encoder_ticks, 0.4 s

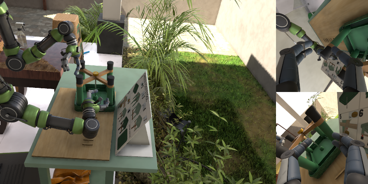R joints 8 13 66 104 -105 25, 590 -54 146, 48 87 -11, 69 -45 -56, 54, tips 0 -36 146, 12 35 147, -12 35 147. L joints -1 2 131 19 -109 -113, 437 76 227, -10 -77 -63, 66 43 -62, 51, tips 0 34 145, 12 -33 146, -12 -33 146. Torso joints 642. Base. Camera 512 -1179 950, 20 81 -56, 98 -17 10
2137,2199,2804,3237,853,2330,54,0,-36,146,12,35,147,-12,35,147,2037,2069,3535,2263,802,768,51,0,34,145,12,-33,146,-12,-33,146,642,0,0,2048

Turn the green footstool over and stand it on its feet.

2107,2284,2630,3037,861,1874,54,0,-37,146,12,35,147,-12,35,147,2185,1979,3474,2463,793,1015,50,0,34,145,12,-33,146,-12,-33,147,642,0,0,2048
